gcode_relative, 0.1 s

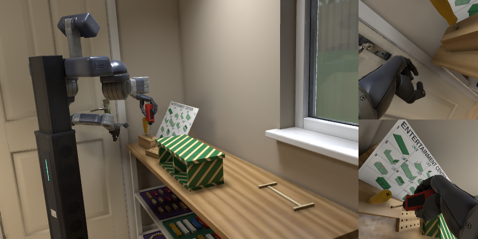R 560 110 990, -4 -24 -97, 84 -53 10, 36, tips 0 20 123, 23 66 125, 6 74 126, -11 79 122, -28 67 109. L 410 269 842, 19 34 -92, -78 -52 -35, 8, tips 18 -30 107, 18 -64 108, 6 -43 74, -10 -40 66, -22 -39 59. Base. Camera -770 -1332 1330, 73 65 -20, 66 -75 -6

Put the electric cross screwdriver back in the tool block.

T1 G91 G1 X-0.3 Y0.0 Z-2.7 A0.0 B0.0 C0.0 S20.5
T2 G91 G1 X0.0 Y0.0 Z0.0 A0.0 B0.0 C0.0 S8.2
